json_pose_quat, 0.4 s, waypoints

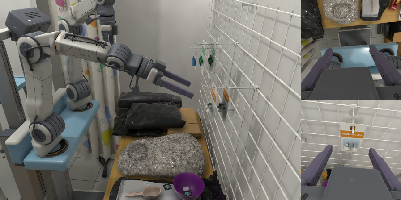R 822 -248 616, 91 0 -42, 0 -100 0, 80. L 506 41 634, 0 0 -100, 0 -100 0, 80. Camera 738 -932 918, -5 89 -45, 100 6 0
{"right": {"position": [0.822, -0.248, 0.616], "rotation": [0.001, 0.843, -0.002, 0.537], "gripper": 0.080}, "left": {"position": [0.506, 0.041, 0.634], "rotation": [0.000, 1.000, 0.000, 0.000], "gripper": 0.080}}

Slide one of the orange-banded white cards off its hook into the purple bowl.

{"right": {"position": [0.909, -0.250, 0.615], "rotation": [-0.001, 0.843, 0.002, 0.538]}}
